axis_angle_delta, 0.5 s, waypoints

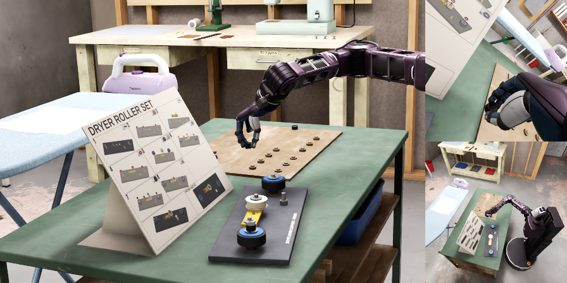R 556 -259 106, 0 0 -100, 87 -49 0, 12, tips 13 27 104, 20 52 105, 5 51 105, -8 36 47, -18 35 43. Base. Camera 338 1494 609, 17 -95 -27, -99 -16 -5

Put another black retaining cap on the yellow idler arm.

position: -0.5 20.7 1.7; rotation: 0.01 0.00 1.00 29.3; gripper: 0.0; thumb: 0.1 1.0 -0.3; index: -0.1 -0.6 -0.2; middle: 0.0 -0.5 -0.2; ring: 0.0 -0.1 0.1; little: 0.0 0.0 0.0
base: 0.0 0.0 0.0
